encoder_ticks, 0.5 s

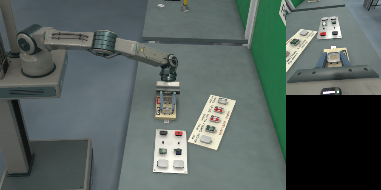R joints 30 77 48 71 -103 94 -45, 665 -238 37, -9 -82 -57, -99 11 0, 41. Torso joints 525. Camera 493 -1566 1101, 4 80 -60, 100 -5 0
2391,2924,2598,2857,871,3123,1537,41,525

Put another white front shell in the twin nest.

2391,2924,2598,2856,871,3123,1537,56,525
